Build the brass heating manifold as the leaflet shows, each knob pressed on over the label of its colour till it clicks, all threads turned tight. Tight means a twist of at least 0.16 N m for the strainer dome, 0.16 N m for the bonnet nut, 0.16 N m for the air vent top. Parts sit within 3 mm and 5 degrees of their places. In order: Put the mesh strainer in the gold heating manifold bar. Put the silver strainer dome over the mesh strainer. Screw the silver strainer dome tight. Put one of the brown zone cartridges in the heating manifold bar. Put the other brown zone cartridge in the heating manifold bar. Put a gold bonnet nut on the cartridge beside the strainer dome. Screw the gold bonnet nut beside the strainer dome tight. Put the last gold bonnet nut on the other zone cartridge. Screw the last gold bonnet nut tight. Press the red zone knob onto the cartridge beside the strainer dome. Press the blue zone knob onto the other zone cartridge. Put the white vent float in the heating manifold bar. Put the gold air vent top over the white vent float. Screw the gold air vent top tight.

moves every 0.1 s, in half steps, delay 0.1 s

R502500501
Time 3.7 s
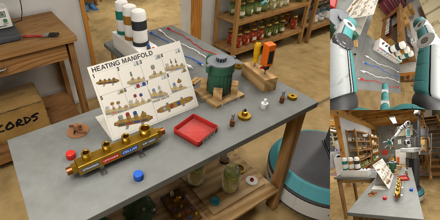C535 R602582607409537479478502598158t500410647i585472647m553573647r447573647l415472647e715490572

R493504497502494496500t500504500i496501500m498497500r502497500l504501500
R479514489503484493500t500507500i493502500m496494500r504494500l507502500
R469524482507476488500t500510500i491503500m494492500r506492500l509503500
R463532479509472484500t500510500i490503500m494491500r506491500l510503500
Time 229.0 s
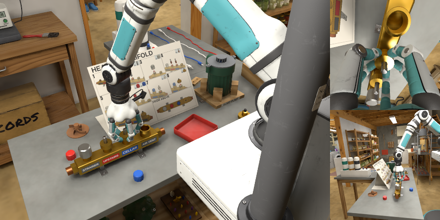C535 R459665451500600500468500405035t500476646i522492645m516519645r487523646l474492646e507519414

R500496500500604500500i468513476m476471473r518466474
R501496503502606501500m475471473l538510473
R501496503501606503500
R501496503501604503500
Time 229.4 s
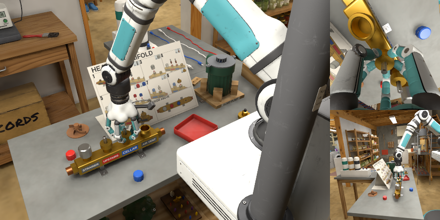C535 R459665450500600501411500455035t500476646i522492645m515519645r487523646l475492646e507520414

R501496503500604500500t500527483r517465474
R503496503500604500500
R502496505501604503500
R503496503501604503500
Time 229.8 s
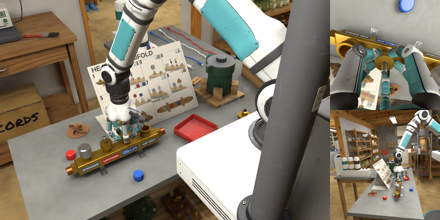C535 R458665450500600500405500530035t500476646i522492645m515519645r486523646l475491646e507520414

R505496504500606500500i468513476r517465474l537513474
R505496504500606500500
R505496504500604500500
R507494505500604500500
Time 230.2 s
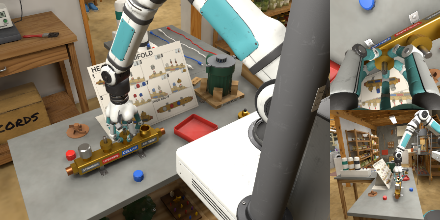C535 R458665450500600500454500589035t500475646i522492645m515519645r486523646l475491646e507520414

R507496503500604500500m475471473r516465473
R507496503502604501500
R507496503502606501500
R508496501500606500500
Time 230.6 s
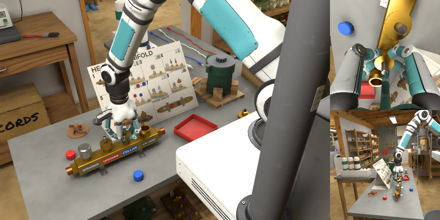C535 R458665451500600501530499596035t500475646i522492645m514519645r485522646l475490646e507520414

R508496501500604500500
R509496500500604500500m477471474r516465474l536515474
R507496499500604500500
R507496499499604502500
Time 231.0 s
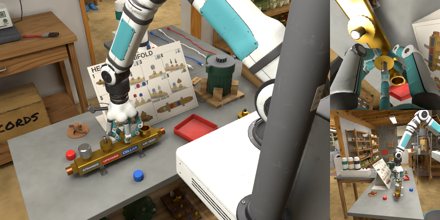C535 R458665451500600501588500547035t500475646i522493645m513520645r484521646l475489646e507520414

R507494499499604502500i469512477l536517474
R507494499500604500500
R505496498500604500500
R505496498500578500500i469510477m479469474r518466473l536518473
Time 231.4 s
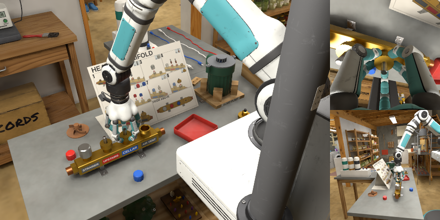C535 R459665451500600501596501472035t500475646i522494645m513520645r483521646l475489646e507520415

R503494497500536500500
hold
Ri469510478r519466473l536519473
R503494497500500500500t500527484i470509479m480471476r520468474l535517474
Rt500514494i484505492m489484491r509482491l518510491
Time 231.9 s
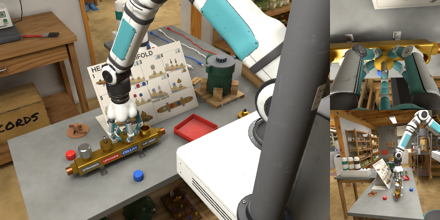C535 R459665451500600501590500457035t500475646i522493645m513520645r484521646l474490646e507520415

R503494497500498500500t500499500i500501500m499500500r500499500l501500500
R503496497500496500500i500501500m499501500r499500500l500499500
R503498497500496500500t500500499i500501499m500501499r499500499
R503498497500496500500t500500499i500501499r499499499l500500499
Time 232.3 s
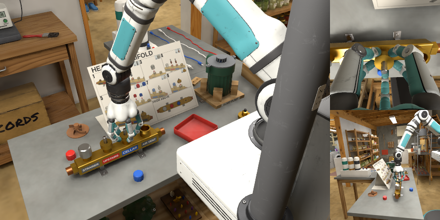C535 R459665451500600500590500457039t500472647i524492646m515521646r483523647l473489647e507520414

R503498499500496500500t500500499i500500499m500501499r498500499l499500499
Rt500497500i502500499m501502500r497502500l497500500
R503498499500496500500t500497500i502500499m501503500l496500500
R503496499500470500500i502500499m501502500l498500500
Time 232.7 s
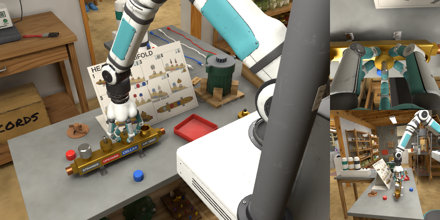C535 R459665451500600500591500459043t500471646i525492645m515523646r481524646l471489646e507520414

R503496499500432500500t500500499i501500500m500501500r501500500l501500500
R503496499500406500500t500500499i502499501m501501500r501500500l501500500
R503496499500398500500t500499500m502501500l500501500
R503496499500396500500i503499502m502501501
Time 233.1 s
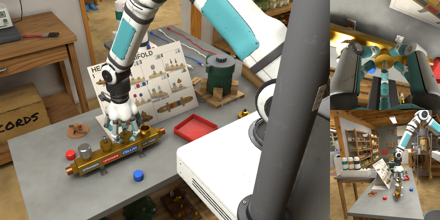C535 R459665451500600500599500511045t500469646i527491645m516525646r481525646l471489646e507520414

R503498499500396500500t500499501m502501501
R503498499500396500500i502499501r500501501
R502498501500396500500
R502498501500396500500
